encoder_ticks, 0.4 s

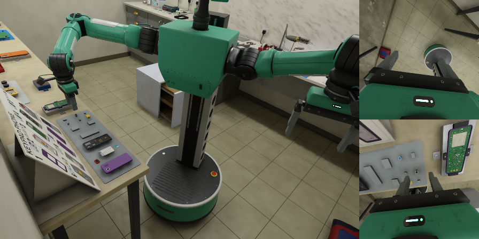R joints 111 82 -119 119 -89 81 -123, 446 -439 927, -3 3 -100, -37 -93 -2, 52. L joints 148 68 -130 95 110 -103 22, 513 496 1191, 0 0 -100, 0 -100 0, 110. Torso joints 618. Base. Camera 1050 346 1521, -75 -30 -58, -43 90 9
3306,2982,695,3398,1030,2974,653,52,3728,2818,567,3127,3304,877,2300,110,618,0,0,2048

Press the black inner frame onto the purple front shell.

3277,2818,706,3396,1050,2921,801,52,3729,2819,567,3128,3304,876,2300,110,617,0,0,2048
